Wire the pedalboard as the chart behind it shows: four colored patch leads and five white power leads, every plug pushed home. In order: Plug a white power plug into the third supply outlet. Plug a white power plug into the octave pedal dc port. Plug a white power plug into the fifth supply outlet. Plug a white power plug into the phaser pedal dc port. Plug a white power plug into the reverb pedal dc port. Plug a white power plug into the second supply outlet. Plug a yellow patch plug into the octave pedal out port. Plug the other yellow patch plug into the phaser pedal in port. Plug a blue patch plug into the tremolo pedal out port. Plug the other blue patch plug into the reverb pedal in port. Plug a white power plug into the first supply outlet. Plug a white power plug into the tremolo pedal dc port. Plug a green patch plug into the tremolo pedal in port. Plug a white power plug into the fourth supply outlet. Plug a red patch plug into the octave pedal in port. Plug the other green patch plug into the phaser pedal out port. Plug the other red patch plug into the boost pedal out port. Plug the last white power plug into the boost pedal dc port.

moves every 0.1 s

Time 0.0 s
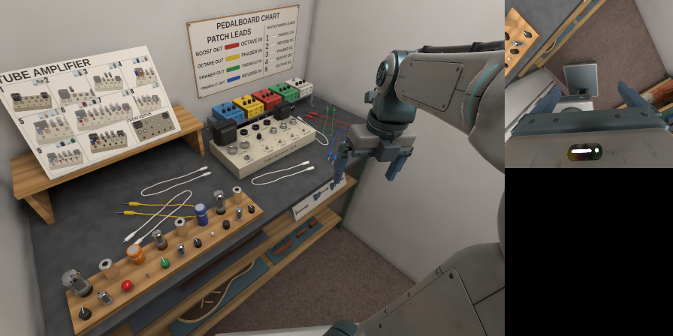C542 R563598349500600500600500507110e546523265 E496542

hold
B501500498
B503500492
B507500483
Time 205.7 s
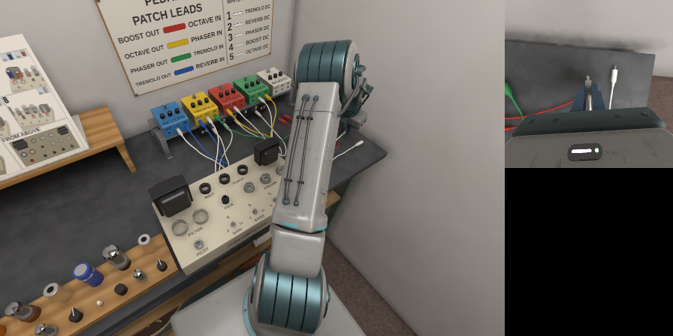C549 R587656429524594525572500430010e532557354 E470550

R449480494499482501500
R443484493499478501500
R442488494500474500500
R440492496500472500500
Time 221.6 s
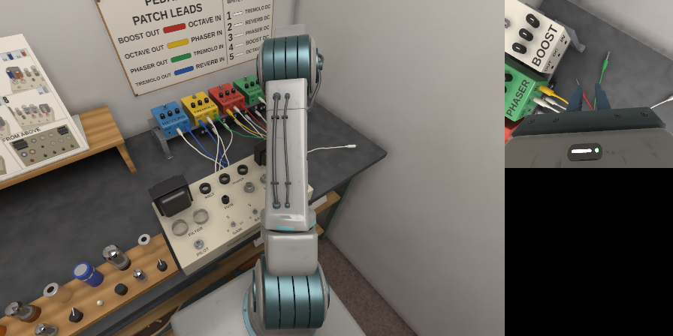C549 R542639458515593534591501458022e516555354 E470550

R539536521498526500500
R532534518499521501500
R525532515500515501500
R517528510500509500500
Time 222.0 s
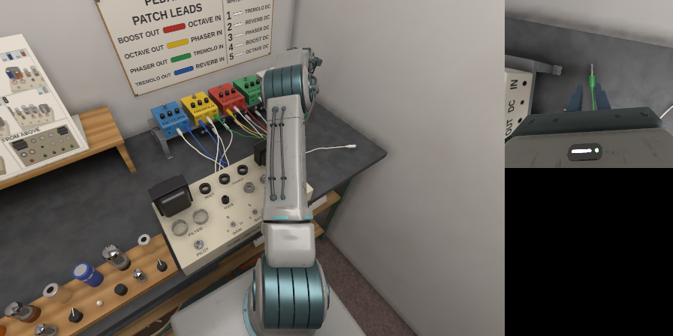C549 R554653465522594526575501434022e518575366 E470550

R508523505500505500500
R504517503500503500500
R501508501
R500502500
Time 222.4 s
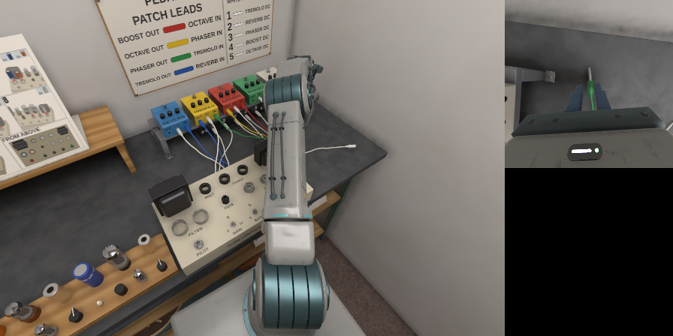C549 R556659466523594525573501431022e520581369 E470550

hold
hold
R501506498
R501512497500501500500
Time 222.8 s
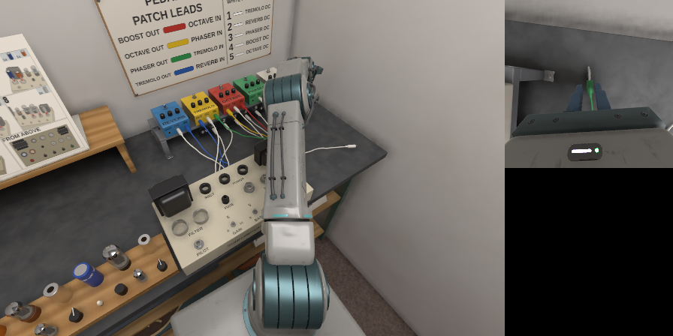C549 R556661465523594525573501431022e520581369 E470550

R500514498
R500512499
R500510499
R500507500
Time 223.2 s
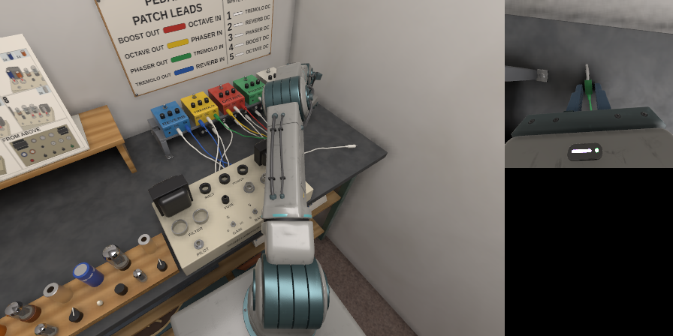C549 R556666465523594525572500431022e519583370 E470550

R500504501
R500502501500500500477
hold
hold
